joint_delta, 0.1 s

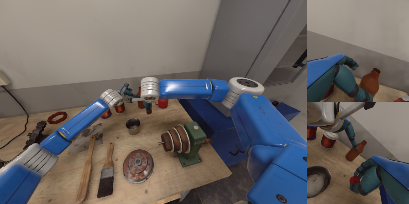R joints 79 54 -68 116 -125 91 -90, 567 -100 1026, 0 0 -100, 97 -24 0, 25, tips 15 27 124, 21 66 125, 4 67 125. L joints 56 30 -44 89 23 -52 110, 732 -36 1044, 36 -77 -53, -91 -42 0, 88, tips 15 4 124, 21 -99 125, 4 -98 125. Torso joints 609. Base. Camera 139 -21 1413, 77 -19 -61, -24 -97 0

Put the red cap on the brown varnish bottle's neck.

R542532543473576462366484t500509498i500494499m500495499 L500500500499500500500501t500500500i500500500m500500500 B500500500
